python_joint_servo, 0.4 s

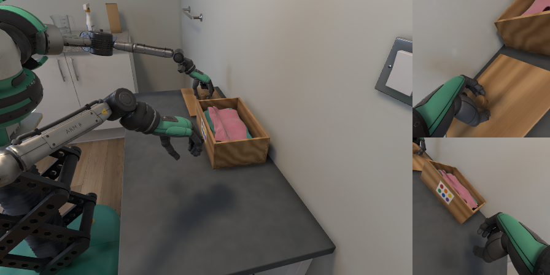R joints 73 77 -68 126 48 -54 45, 523 -236 918, 20 -1 -98, 95 24 20, 28, tips 15 26 125, 21 68 125, 4 68 125, -12 69 122, -28 70 110. L joints 82 43 -80 55 82 -42 -4, 709 320 810, 4 1 -100, -97 26 -4, 34, tips 15 -22 125, 24 -71 126, 6 -71 125, -10 -40 66, -22 -39 60. Torso joints 210. Base. Camera 452 -741 1312, 21 80 -56, 97 -24 2
right.servo_j([1.269, 1.339, -1.187, 2.199, 0.844, -0.936, 0.780])
right.gripper.move(0.028)
right.move_thumb(0.015, 0.026, 0.125)
right.move_index(0.021, 0.068, 0.125)
right.move_middle(0.004, 0.068, 0.125)
right.move_ring(-0.012, 0.069, 0.122)
right.move_little(-0.028, 0.070, 0.110)
left.servo_j([1.430, 0.748, -1.402, 0.963, 1.435, -0.727, -0.068])
left.gripper.move(0.034)
left.move_thumb(0.015, -0.022, 0.125)
left.move_index(0.024, -0.071, 0.126)
left.move_middle(0.006, -0.071, 0.125)
left.move_ring(-0.010, -0.040, 0.066)
left.move_little(-0.022, -0.039, 0.060)
torso.move(0.210)
base.move(0.000, 0.000, 0.000)

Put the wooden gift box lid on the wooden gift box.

right.gripper.move(0.027)
left.servo_j([1.429, 0.745, -1.400, 0.957, 1.437, -0.728, -0.072])
left.gripper.move(0.028)
left.move_thumb(0.015, -0.028, 0.125)
left.move_index(0.024, -0.065, 0.126)
left.move_middle(0.006, -0.066, 0.125)
left.move_little(-0.021, -0.039, 0.059)
